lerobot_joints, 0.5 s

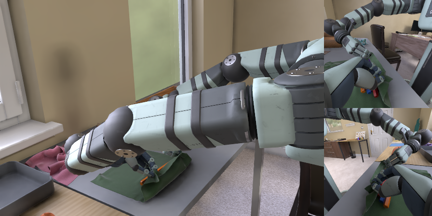R joints 83 9 45 42 -25 -89 -40, 455 -33 798, -80 4 -59, 2 100 4, 0, tips 13 38 101, 19 47 104, 6 46 104, -9 36 47. L joints 80 18 45 42 -43 -95 -28, 450 105 796, -81 -6 -58, -5 100 -4, 0, tips 13 -36 102, 17 -48 104, 4 -46 104, -10 -44 102. Torso joints 646. Base. Camera 13 657 1223, 55 -77 -33, -82 -57 -4
{"right_j1.pos": 82.8, "right_j2.pos": 9.4, "right_j3.pos": 45.1, "right_j4.pos": 42.1, "right_j5.pos": -24.9, "right_j6.pos": -89.2, "right_j7.pos": -40.5, "right_grip.pos": 0, "right_thumb_x.pos": 13.5, "right_thumb_y.pos": 37.9, "right_thumb_z.pos": 101.4, "right_index_x.pos": 19.1, "right_index_y.pos": 47.5, "right_index_z.pos": 104.0, "right_middle_x.pos": 5.7, "right_middle_y.pos": 46.2, "right_middle_z.pos": 103.7, "right_ring_x.pos": -8.5, "right_ring_y.pos": 35.9, "right_ring_z.pos": 47.1, "left_j1.pos": 80.3, "left_j2.pos": 18.0, "left_j3.pos": 44.9, "left_j4.pos": 41.6, "left_j5.pos": -42.6, "left_j6.pos": -95.0, "left_j7.pos": -27.8, "left_grip.pos": 0, "left_thumb_x.pos": 12.6, "left_thumb_y.pos": -36.3, "left_thumb_z.pos": 102.0, "left_index_x.pos": 17.0, "left_index_y.pos": -48.1, "left_index_z.pos": 104.4, "left_middle_x.pos": 4.0, "left_middle_y.pos": -45.9, "left_middle_z.pos": 103.5, "left_ring_x.pos": -10.4, "left_ring_y.pos": -43.8, "left_ring_z.pos": 102.3, "t1.pos": 645.5, "forward.pos": 0.0, "left.pos": 0.0, "turn_left.pos": 0.0}

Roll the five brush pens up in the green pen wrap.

{"right_j1.pos": 78.0, "right_j2.pos": 6.7, "right_j3.pos": 48.5, "right_j4.pos": 32.3, "right_j5.pos": -31.0, "right_j6.pos": -95.4, "right_j7.pos": -34.0, "right_grip.pos": 0, "right_thumb_x.pos": 14.8, "right_thumb_y.pos": 49.9, "right_thumb_z.pos": 96.0, "right_index_x.pos": 17.7, "right_index_y.pos": 39.5, "right_index_z.pos": 100.9, "right_middle_x.pos": 5.0, "right_middle_y.pos": 39.4, "right_middle_z.pos": 100.4, "right_ring_x.pos": -8.5, "right_ring_y.pos": 36.0, "right_ring_z.pos": 47.0, "left_j1.pos": 77.1, "left_j2.pos": 16.3, "left_j3.pos": 49.2, "left_j4.pos": 35.3, "left_j5.pos": -42.9, "left_j6.pos": -99.6, "left_j7.pos": -25.8, "left_grip.pos": 0, "left_thumb_x.pos": 14.8, "left_thumb_y.pos": -51.2, "left_thumb_z.pos": 94.9, "left_index_x.pos": 16.7, "left_index_y.pos": -37.2, "left_index_z.pos": 100.2, "left_middle_x.pos": 3.7, "left_middle_y.pos": -43.8, "left_middle_z.pos": 102.4, "left_ring_x.pos": -10.4, "left_ring_y.pos": -43.7, "left_ring_z.pos": 102.3, "t1.pos": 645.7, "forward.pos": 0.0, "left.pos": 0.0, "turn_left.pos": 0.0}
